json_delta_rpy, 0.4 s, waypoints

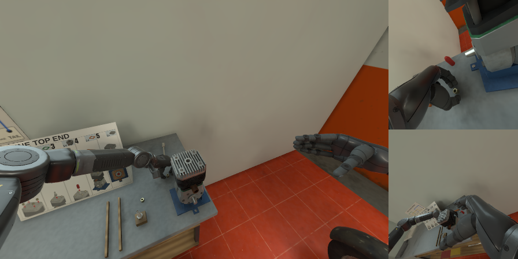R 280 -353 371, 0 98 -17, 100 -2 -6, 96, tips 15 -12 123, 21 106 124, 4 106 125, -13 107 122, -28 104 102. L 539 49 17, 0 0 -100, -56 83 0, 25, tips 15 -27 124, 24 -67 125, 6 -67 125, -10 -40 66, -22 -39 59. Base. Camera 77 -15 639, 79 -12 -61, -15 -99 0

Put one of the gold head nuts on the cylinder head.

{"right": {"position": {"x": -0.3, "y": -0.2, "z": -0.1}, "rotation": {"roll": 0.0, "pitch": -0.1, "yaw": 0.5}, "thumb": {"thumb_x": -0.1, "thumb_y": 0.1, "thumb_z": 0.0}, "middle": {"middle_x": -0.1, "middle_y": 0.0, "middle_z": 0.0}, "ring": {"ring_x": 0.0, "ring_y": -0.3, "ring_z": 0.1}}, "left": {"position": {"x": -0.5, "y": 0.6, "z": 0.0}, "rotation": {"roll": 0.1, "pitch": 0.0, "yaw": 0.0}, "grip": 0.17, "thumb": {"thumb_x": 0.0, "thumb_y": -4.0, "thumb_z": 0.0}, "index": {"index_x": 0.0, "index_y": 5.0, "index_z": 0.0}, "middle": {"middle_x": 0.0, "middle_y": 5.0, "middle_z": 0.0}, "ring": {"ring_x": -0.1, "ring_y": -0.2, "ring_z": -0.4}, "little": {"little_x": 0.2, "little_y": -0.1, "little_z": -0.1}}, "base": {"forward": 0.1, "left": -0.3, "turn_left": 0.0}}
